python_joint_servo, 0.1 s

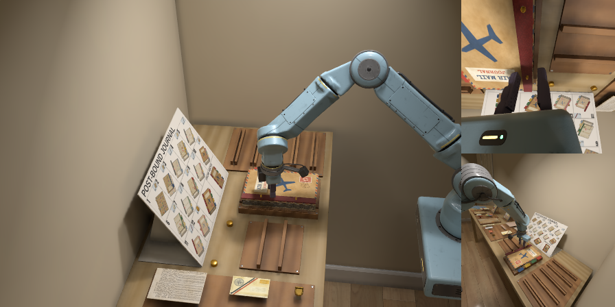R joints 27 50 36 94 -52 56 -7, 615 -43 89, 1 1 -100, -28 96 1, 30. Torso joints 584. Base. Camera 455 1249 1240, 17 -78 -61, -98 -17 -5
arm.servo_j([0.480, 0.879, 0.634, 1.639, -0.906, 0.978, -0.119])
arm.gripper.move(0.030)
torso.move(0.584)
base.move(0.000, 0.000, 0.000)

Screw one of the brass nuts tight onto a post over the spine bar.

arm.servo_j([0.481, 0.943, 0.712, 1.546, -1.000, 1.079, -0.506])
